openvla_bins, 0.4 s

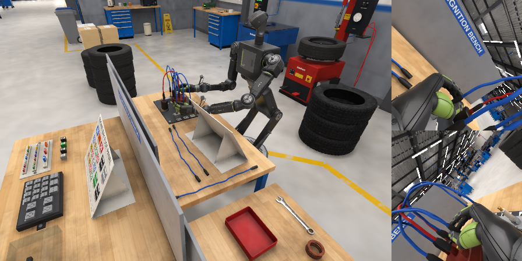R -130 -330 1698, -62 41 -67, -78 -40 48, 9, tips 20 36 124, 27 60 126, 5 60 126, -10 43 56, -22 42 51. L -139 -197 1539, -72 -45 53, 69 -40 60, 7, tips 15 -35 123, 24 -56 125, 8 -58 125, -10 -42 56, -22 -42 51. Base. Camera 1708, 0 -81 -59

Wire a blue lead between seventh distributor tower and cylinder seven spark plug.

126 122 125 128 128 128 74 127 112 131 129 141 129 128 140 130 128 126 130 128 126 130 128 132 131 129 129 127 0 128 125 126 127 131 126 128 130 127 128 128 128 128 128 128 128 128 128
